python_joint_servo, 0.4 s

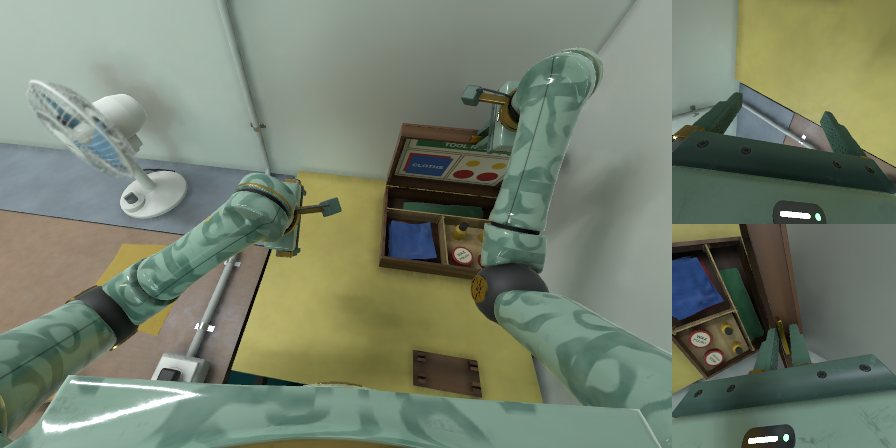R joints 44 -2 7 97 39 -127 -49, 603 -284 1089, 57 -6 -82, 82 -8 57, 17. L joints 34 24 -50 125 61 -127 10, 436 100 996, 53 -5 -85, -84 5 -53, 110. Torso joints 412. Base. Head 3 54. Camera 115 4 1439, 58 3 -81, 5 -100 0
right.servo_j([0.766, -0.029, 0.126, 1.691, 0.686, -2.210, -0.854])
right.gripper.move(0.017)
left.servo_j([0.601, 0.413, -0.881, 2.173, 1.064, -2.224, 0.166])
left.gripper.move(0.110)
torso.move(0.412)
base.move(0.000, 0.000, 0.000)
head.move(0.051, 0.949)

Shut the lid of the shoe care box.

right.servo_j([0.724, -0.033, 0.125, 1.747, 0.687, -2.206, -0.856])
head.move(0.053, 0.949)
